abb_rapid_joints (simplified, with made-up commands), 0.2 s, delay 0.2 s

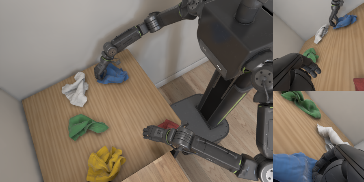R joints 29 43 -33 70 63 -40 -18, 597 -342 830, 10 3 -99, 94 34 10, 0, tips 14 38 101, 18 47 104, 3 50 104, -11 49 102, -23 50 92. L joints 30 56 -47 118 57 -47 1, 468 145 942, 12 -13 -99, -66 73 -17, 50, tips 13 -8 105, 18 -71 105, 4 -71 105, -11 -71 102, -23 -73 92. Torso joints 792. Base. Camera 567 368 1802, -11 -48 -87, -92 38 -9
T_ROB_R: MoveAbsJ [29.1,43.0,-33.2,69.6,62.7,-39.8,-18.2], v10, fine, tool0;
T_ROB_R: g_MoveTo 0.0;
T_ROB_R: Set_thumb [13.6,38.1,100.9];
T_ROB_R: Set_index [17.8,47.5,103.6];
T_ROB_R: Set_middle [3.5,49.5,103.8];
T_ROB_R: Set_ring [-10.8,48.8,102.3];
T_ROB_R: Set_little [-23.3,50.1,92.2];
T_ROB_L: MoveAbsJ [29.7,55.7,-47.3,118.3,57.3,-46.6,1.5], v10, fine, tool0;
T_ROB_L: g_MoveTo 49.8;
T_ROB_L: Set_thumb [12.6,-8.3,104.6];
T_ROB_L: Set_index [17.7,-70.7,105.5];
T_ROB_L: Set_middle [3.6,-70.7,105.2];
T_ROB_L: Set_ring [-10.7,-71.4,102.0];
T_ROB_L: Set_little [-23.1,-72.8,91.6];
Set_torso [792.4];
Set_base [0.0,0.0,0.0];

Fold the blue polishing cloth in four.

T_ROB_R: MoveAbsJ [29.1,43.0,-33.1,69.4,62.9,-39.7,-18.5], v10, fine, tool0;
T_ROB_R: g_MoveTo 18.1;
T_ROB_R: Set_thumb [12.0,21.6,105.3];
T_ROB_R: Set_index [17.8,52.8,105.5];
T_ROB_R: Set_middle [3.5,52.6,105.4];
T_ROB_R: Set_ring [-10.8,53.4,102.3];
T_ROB_R: Set_little [-23.3,54.9,92.2];
T_ROB_L: MoveAbsJ [29.8,55.6,-47.3,118.2,57.3,-46.7,1.5], v10, fine, tool0;
T_ROB_L: g_MoveTo 49.9;
T_ROB_L: Set_thumb [12.9,-8.5,104.6];
T_ROB_L: Set_index [17.5,-70.1,105.5];
T_ROB_L: Set_middle [3.6,-70.5,105.1];
T_ROB_L: Set_ring [-10.8,-70.6,101.8];
T_ROB_L: Set_little [-22.8,-72.4,91.7];
Set_base [-0.1,0.0,0.0];
